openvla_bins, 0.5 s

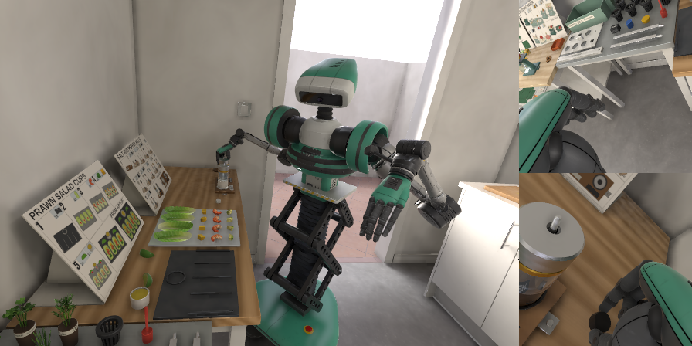R -229 -52 1681, -10 94 33, -96 -1 -28, 11, tips 14 27 124, 15 62 126, 7 44 69, -10 40 61, -21 40 55. L 298 135 709, -10 94 33, 68 -18 71, 96, tips 15 12 123, 21 -106 124, 4 -106 125, -13 -107 122, -28 -104 102. Base. Camera 1397, 10 -94 -33

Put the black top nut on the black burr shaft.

138 72 57 128 128 128 0 128 128 128 128 128 128 128 128 125 128 128 127 128 129 126 128 128 128 128 128 128 255 128 128 128 128 128 128 128 128 128 128 128 128 128 128 128 128 128 128
